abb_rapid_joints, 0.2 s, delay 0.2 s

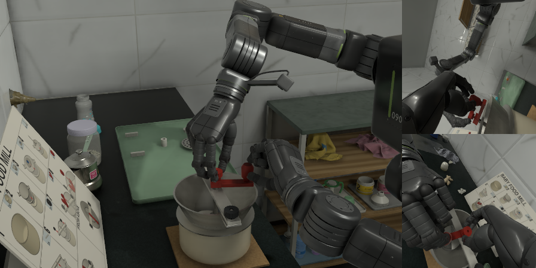R joints 110 24 -98 96 80 -59 43, 518 18 176, 0 -1 -100, 81 58 0, 18, tips 15 30 124, 24 63 126, 6 64 125, -9 41 58, -21 40 52. L joints 47 47 -44 108 142 -41 -106, 451 45 184, 41 -80 -44, 39 59 -71, 14, tips 15 -32 124, 23 -61 125, 6 -61 125, -10 -40 65, -21 -39 59. Torso joints 258. Base. Camera 739 738 589, -23 -88 -41, -97 26 -1
T_ROB_R: MoveAbsJ [110.4,23.5,-97.7,96.4,80.3,-58.8,43.2], vmax, fine, tool0;
T_ROB_R: g_MoveTo 18.3;
T_ROB_R: Set_thumb [14.7,29.8,123.8];
T_ROB_R: Set_index [24.1,62.6,125.5];
T_ROB_R: Set_middle [6.5,63.6,124.6];
T_ROB_R: Set_ring [-9.4,40.9,57.5];
T_ROB_R: Set_little [-20.9,39.6,52.5];
T_ROB_L: MoveAbsJ [46.5,47.2,-43.6,107.7,141.8,-41.4,-105.7], vmax, fine, tool0;
T_ROB_L: g_MoveTo 13.9;
T_ROB_L: Set_thumb [15.2,-32.2,124.4];
T_ROB_L: Set_index [23.4,-60.9,125.3];
T_ROB_L: Set_middle [6.3,-61.3,125.2];
T_ROB_L: Set_ring [-9.5,-40.3,65.4];
T_ROB_L: Set_little [-21.4,-39.2,59.1];
Set_torso [258.0];
Set_base [0.0,0.0,0.0];

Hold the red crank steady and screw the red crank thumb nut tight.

T_ROB_R: MoveAbsJ [112.7,11.1,-98.9,93.2,71.1,-87.0,96.2], vmax, fine, tool0;
T_ROB_R: g_MoveTo 3.7;
T_ROB_R: Set_thumb [17.2,41.8,120.7];
T_ROB_R: Set_index [22.7,56.1,123.1];
T_ROB_R: Set_middle [6.3,58.1,122.6];
T_ROB_R: Set_ring [-10.4,41.8,56.8];
T_ROB_R: Set_little [-21.0,40.6,51.7];
T_ROB_L: MoveAbsJ [46.6,47.2,-43.6,107.7,141.8,-41.4,-105.6], vmax, fine, tool0;
T_ROB_L: g_MoveTo 13.7;
T_ROB_L: Set_thumb [14.6,-32.0,124.3];
T_ROB_L: Set_index [23.4,-61.1,125.3];
T_ROB_L: Set_middle [6.2,-61.0,125.5];
T_ROB_L: Set_ring [-9.6,-40.3,65.5];
T_ROB_L: Set_little [-21.2,-39.6,59.9];
